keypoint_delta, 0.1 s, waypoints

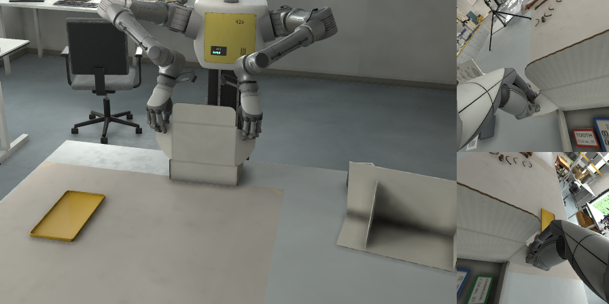R -199 774 1767, 7 99 13, -49 14 -86, 0, tips 17 44 134, 24 57 135, 7 58 135, -11 57 131. L 86 775 1727, -3 99 14, -24 -14 96, 0, tips 17 -43 134, 25 -56 136, 6 -56 134, -12 -55 132. Base. Camera 975, 1 44 90, 100 -3 0

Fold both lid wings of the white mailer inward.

R496500501517497505511499509t504533484i496481491m499491496r500494497 L503501500485497509491499512t502466483i496520490m500505498r501508496 B500500500
